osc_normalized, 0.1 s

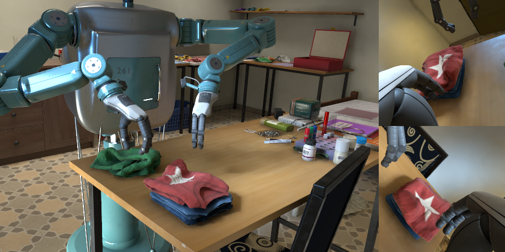R 494 -154 128, 8 3 -100, 93 36 9, 45, tips 15 17 124, 21 77 126, 4 77 125. L 471 58 113, 0 0 -100, -76 65 0, 80, tips 15 1 125, 21 -94 126, 4 -94 125. Base. Camera 1288 -515 440, -80 53 -28, 54 84 4

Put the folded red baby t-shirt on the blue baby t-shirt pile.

[0.000, 0.000, 0.000, 0.000, 0.000, 0.000, 0.07, 0.000, 0.000, 0.000, 0.000, 0.000, 0.000, 0.000, 0.000, 0.000, 0.010, -0.014, 0.000, 0.000, 0.000, 0.000, -0.67, 0.000, 0.000, 0.000, 0.000, 0.000, 0.000, 0.000, 0.000, 0.000, 0.000, 0.000, 0.000]
